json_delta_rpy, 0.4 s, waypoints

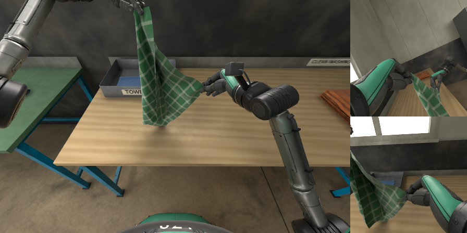R 479 -95 291, 39 60 -70, 92 -28 27, 0, tips 16 45 125, 23 52 126, 8 51 126, -13 47 121, -28 49 110. L 552 98 488, -19 -72 -67, -11 70 -71, 0, tips 15 -48 123, 22 -52 126, 6 -49 125, -13 -47 122, -27 -49 109. Base. Head 0 45. Camera 107 0 569, 67 0 -74, 0 -100 0

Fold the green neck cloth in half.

{"right": {"position": {"x": 9.8, "y": -32.5, "z": 22.9}, "rotation": {"roll": -7.3, "pitch": -0.1, "yaw": -1.8}, "thumb": {"thumb_x": 4.9, "thumb_y": 39.4, "thumb_z": -22.3}, "index": {"index_x": -5.2, "index_y": -24.9, "index_z": -12.5}, "middle": {"middle_x": -3.8, "middle_y": -13.6, "middle_z": -7.7}, "ring": {"ring_x": 0.1, "ring_y": -0.4, "ring_z": -0.3}, "little": {"little_x": 0.1, "little_y": 0.8, "little_z": 0.0}}, "left": {"position": {"x": 18.9, "y": -5.8, "z": -14.9}, "rotation": {"roll": 4.9, "pitch": 0.7, "yaw": 13.0}, "thumb": {"thumb_x": 5.8, "thumb_y": -33.9, "thumb_z": -20.4}, "index": {"index_x": -3.9, "index_y": 23.6, "index_z": -11.1}, "middle": {"middle_x": -0.9, "middle_y": 9.4, "middle_z": -5.3}, "ring": {"ring_x": 0.0, "ring_y": 0.5, "ring_z": 0.0}, "little": {"little_x": -0.7, "little_y": -0.9, "little_z": 0.9}}, "base": {"forward": 0.0, "left": -0.3, "turn_left": 0.0}}
